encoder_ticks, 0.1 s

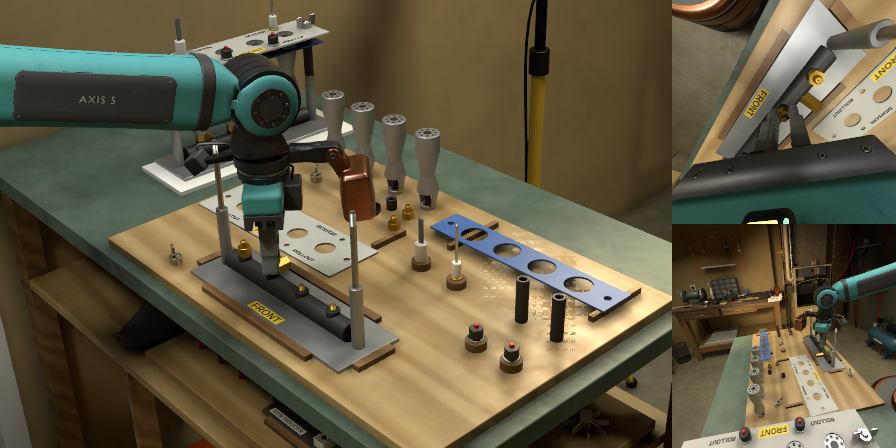R joints 1 -2 106 0 76 25, 629 -14 920, 0 0 -100, 45 90 0, 15. Camera 218 -1101 1608, 37 79 -48, 89 -44 -5
2065,2024,3256,2050,2911,2332,15

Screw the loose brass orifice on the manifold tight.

2065,2025,3255,2050,2913,2337,30
